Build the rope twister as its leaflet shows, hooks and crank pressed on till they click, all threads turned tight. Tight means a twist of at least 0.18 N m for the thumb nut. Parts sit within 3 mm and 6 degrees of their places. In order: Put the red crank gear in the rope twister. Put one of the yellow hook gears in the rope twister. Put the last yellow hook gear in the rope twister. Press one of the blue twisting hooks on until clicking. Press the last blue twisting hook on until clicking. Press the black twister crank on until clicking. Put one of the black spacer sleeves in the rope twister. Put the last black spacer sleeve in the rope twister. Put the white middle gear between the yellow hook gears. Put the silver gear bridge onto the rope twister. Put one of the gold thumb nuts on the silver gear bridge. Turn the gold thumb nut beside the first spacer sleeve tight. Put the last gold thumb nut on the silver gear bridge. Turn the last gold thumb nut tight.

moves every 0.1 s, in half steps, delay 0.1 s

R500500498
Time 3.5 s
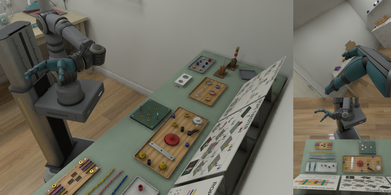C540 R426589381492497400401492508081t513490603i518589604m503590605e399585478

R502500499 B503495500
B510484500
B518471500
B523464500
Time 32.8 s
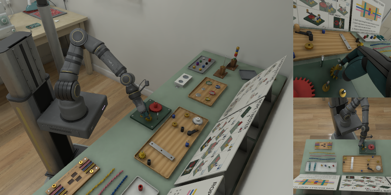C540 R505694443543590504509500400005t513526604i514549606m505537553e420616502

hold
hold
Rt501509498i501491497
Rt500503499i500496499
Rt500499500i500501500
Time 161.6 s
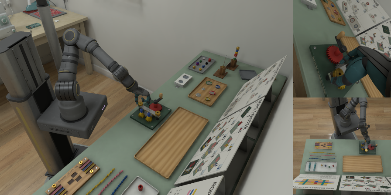C540 R499689464500600500599500485029t511508604i513563605m506537562e411618506

R529500491t501513499
R524500479t498514499
R517500471t496512499
R504500468t493508499
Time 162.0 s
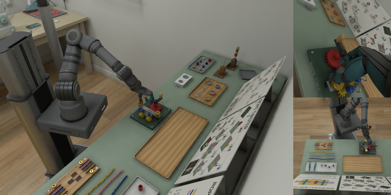C540 R503689464500600500599500485021t518516604i513563605m506537562e415618506

R493500469t492504499
R481500475t493499500
R476500482t494495501
R473500493t496492501
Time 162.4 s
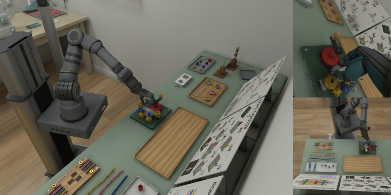C540 R503689460500600500599500485010t513527603i513563605m506537562e417616504

R472500504t498489501
R477502517t500487502
R484500525t503487502
R495502530t506488502
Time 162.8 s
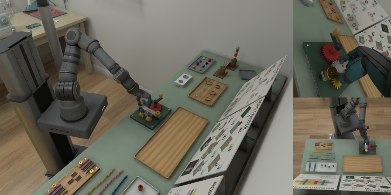C540 R499689459501600500599499485015t506522603i513563605m506537562e414616504

R507500531t509493501
R519500523t511498501
R525500514t510503500
R528500503t508508500
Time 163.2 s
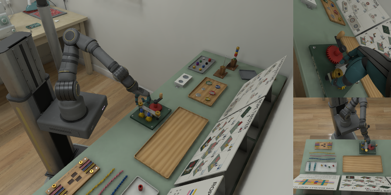C540 R499689463500600500599500485031t509506605i513563605m506537562e411617506

R529500491t505510500
R523498481t501512499
R517498473t498512499
R503498470t497510499
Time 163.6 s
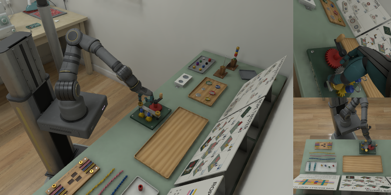C540 R503689464500600500599500485027t521510605i513563605m506537562e415618505

R494500468t495507500
R482500473t493502500e499494496
R476502480t491497501
R471502493t489493501
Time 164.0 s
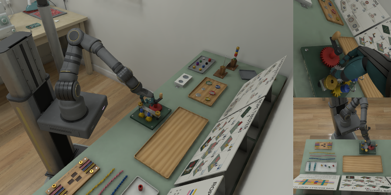C540 R503689460501600500599500485011t522526603i513563605m506537562e417616504

R470502505t488488502
R473502516t491484502
R482502524t496481503
R493502529t500482502
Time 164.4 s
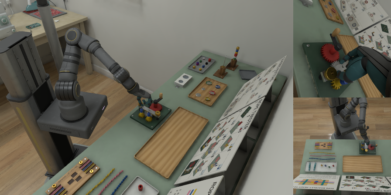C540 R499689459501600500599499485011t506526602i513563605m506537562e414616504

R505502530t504487502
R517502523t508493501
R525500514t510499501
R529500501t510505501
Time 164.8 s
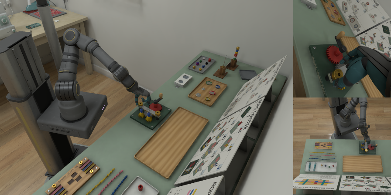C540 R499689463500600500599500485032t505505604i513563605m506537562e411618506

R529498491t508509501
R523498481t505513500
R517498473t501515500
R504500468t497516499
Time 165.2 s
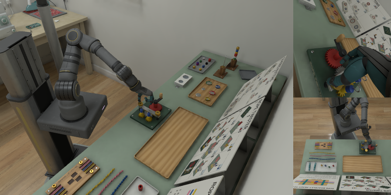C540 R503689464500600500599500485033t519504605i513563605m506537562e415618506

R494500468t495512499
R482500471t492510499
R476500480t491503500
R471502491t490497501
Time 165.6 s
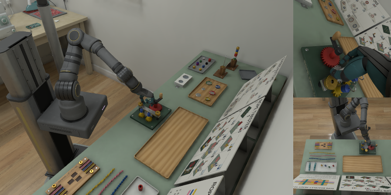C540 R503689460501600500599500485013t522524603i513563605m506537562e417616504

R472502504t488491501
R476502513t490487502
R482502522t494482502
R491502527t499480503
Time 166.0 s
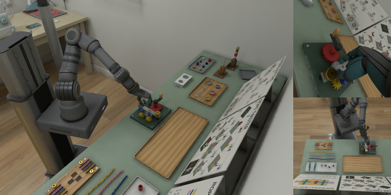C540 R500689459501600500599499485007t507531601i513563605m506537562e414616504

R503502530t504481503
R514502526t509487502
R524500518t513495502
R528500505t513502501
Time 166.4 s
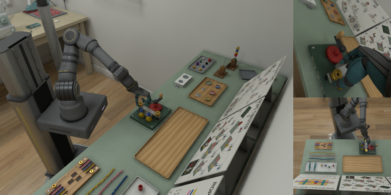C540 R499689463500600500599500485031t502506603i513563605m506537562e412617506

R529500493t511508501
R523500481t507513500
R517500473t503515500
R506500468t499516500e519496490
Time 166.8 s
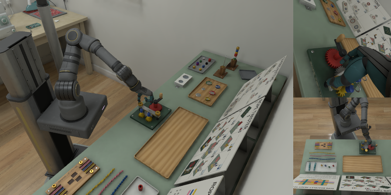C540 R503689464500600500599500485034t519503604i513563605m506537562e415617505

R495500468t494513499
R484500471t491511499
R477500478t489505500
R471500491t489498501
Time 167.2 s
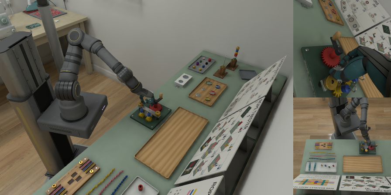C540 R503689460500600500599500485014t522523603i513563605m506537562e417617504

R468500505t490493501
R463498516t492488502
R461496525t496484503
R469498525t501481503
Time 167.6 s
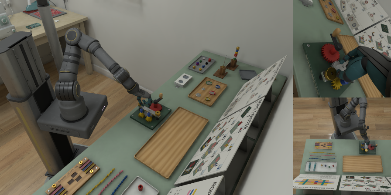C540 R499689459501600500599499485007t507530601i513563605m506537562e413616505

Rt504484502
R494500507t507492501
Rt505501500
Rt504504500
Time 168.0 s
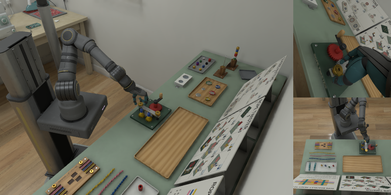C540 R495689463501600500599499485026t508511604i513563605m506537562e408618507

Rt502505500
R507502496
R518504494
R523504497
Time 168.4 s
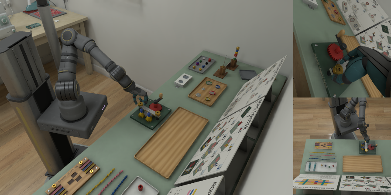C540 R495689463501600500599500485022t512515604i513563605m506537562e408618507

R523504506
R524502512
R528502513t501507500
R532500506t502509499
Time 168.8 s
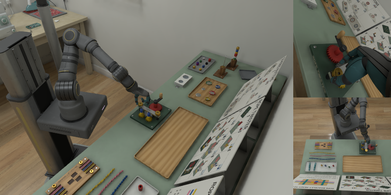C540 R498689463500600500599500485028t511509605i513563605m506537562e411618506

R532498495t501512499
R527498484t499514499
R521498474t497513499
R510500469t494510499
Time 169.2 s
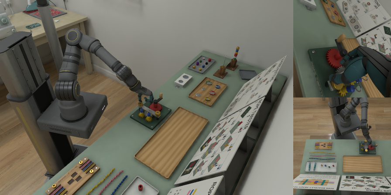C540 R503689464500600500599500485023t518514605i513563605m506537562e415618506

R498500467t493505499
R488500472t494500499
R478500480t495496500
R476500490t497494501
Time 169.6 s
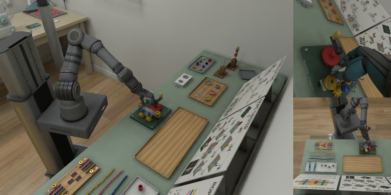C540 R503689460500600500599500485012t513525603i513563605m506537562e417616504

R473500502t498492501
R475500510t500490502
R480500522t502487502
R489502526t505486502
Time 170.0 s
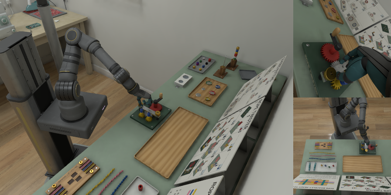C540 R500689459501600500599499485012t507525602i513563605m506537562e414616504

R501502531t507487502
R509502529t510487502
R518502527t512487502
R519498525t516489502
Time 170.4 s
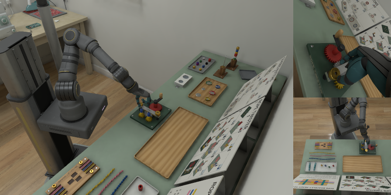C540 R499689461501600500599499485018t499519602i513563605m506537562e412617505

R511492530t521491503
R501484529502494500500t525495503
R492476523502480500500t529499503
R484480508500468500500t531503502e487476476
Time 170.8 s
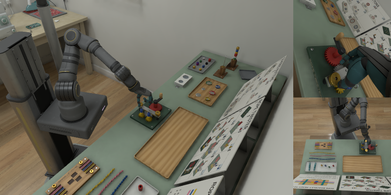C540 R501688464501600500599499487029t496508602i513563605m506537562e412617505

R477486486500460500500t513506499
R472492479500456500500t495506500
R472500479500454500500t490505500
R480508483500452500500t490504500
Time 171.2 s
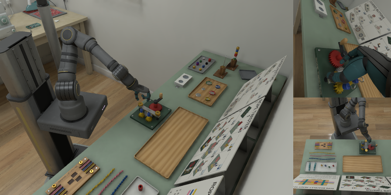C540 R498685464500600500600500507025t523512604i513563605m506537562e411612501

R488512489500454500500
R495516495500454500500t497501500
R500516498500454500500
R500516498500454500500
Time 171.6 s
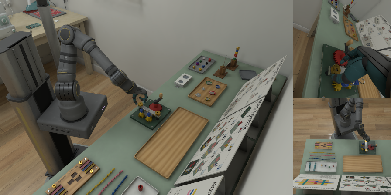C540 R495687462500600500595500532021t513516604i513563605m506537562e413606491

R500512498500454500500
R500506498502460500500
hold
hold
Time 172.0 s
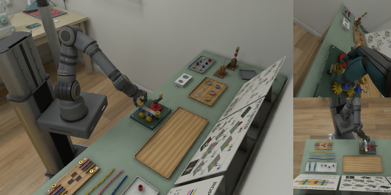C540 R495689462500600500583500555021t513516605i513563605m506537562e418602481

R500500500
Rt500505500i500496500
hold
Rt500505500i500496500
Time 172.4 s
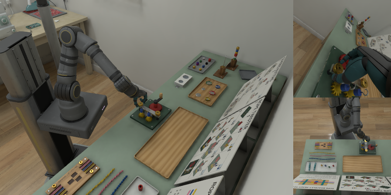C540 R495689462500600500580500560020t513517605i513562605m506537562e419602479

Rt500504500i500496500
Rt500499500i500496500
Rt500499500i500496500
Rt500507499i500495499
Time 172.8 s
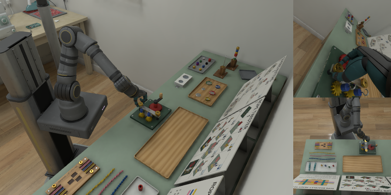C540 R495689462500600501580500559015t513519605i513557606m506537562e419602479

Rt501519495i502484495m500500498
Rt503529489i504474489m500500497
Rt503530487i505472487
Rt503530488i505471487m500500497
hold
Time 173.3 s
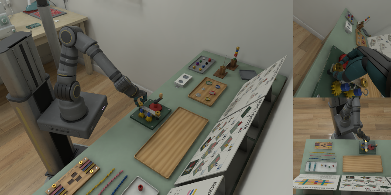C540 R495689462500600500581500559010t514523604i513555605m506537559e419602479

Rm500500497
Rt502530487i505472487
hold
Rm500500498
R500500498500502500500
R500500498500514500500
R500500498500528500500m500501498
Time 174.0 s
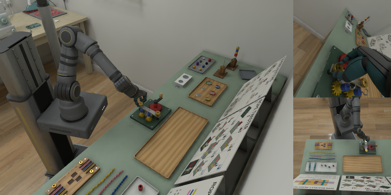C540 R495689462500600500581500559011t513523604i514555605m506537555e419602479

R500498498500538500500
R502498499500540500500
R502498499500538500500
R502500499500534500500
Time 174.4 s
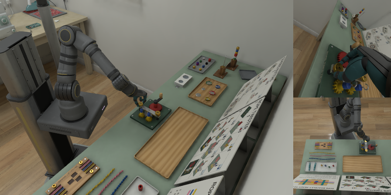C540 R495689462500600500590500544011t511523604i514555605m506538553e416603484

R502500499500530500500
R503498497500528500500t508530488
R503498497500524500500
R501498496500522500500t510530487
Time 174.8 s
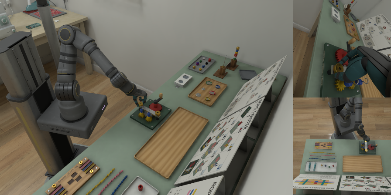C540 R495689462500600500596500528010t508523604i515554605m506538553e413606490

hold
hold
Rt512530487
hold
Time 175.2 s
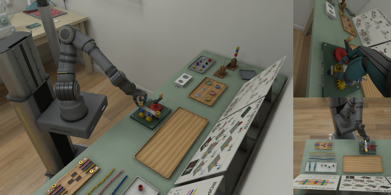C540 R495689463500600501598500519010t507523604i515554605m506538553e412607493

Rt513530487
hold
R501500496500506500500
R501500496500514500500t513531486
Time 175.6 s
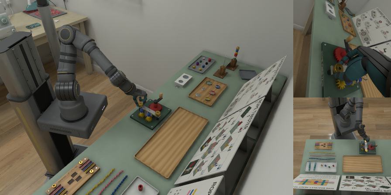C540 R495689462500600500598500519010t508523604i516554605m506538553e412607493

R501500496500522500500
R501500496500526500500t514531486
R500500498500528500500
R500500498500528500500
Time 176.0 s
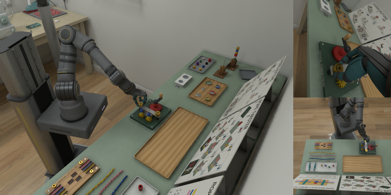C540 R495689462501600500600499508011t510523604i516554605m506538553e411609496

R500500498500528500500
R500500498500528500500
R500500498500524500500
hold
